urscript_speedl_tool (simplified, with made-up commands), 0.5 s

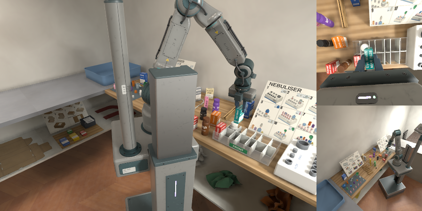R 400 456 818, 18 97 17, 71 0 -71, 23. Base. Camera 1450, -1 46 89, 100 2 0

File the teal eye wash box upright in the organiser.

speedl(in_tool([-0.147, 0.026, 0.053, 0.00, -0.01, 0.03]), a=5)
rq_move(212)
set_base([0.000, 0.000, 0.000])
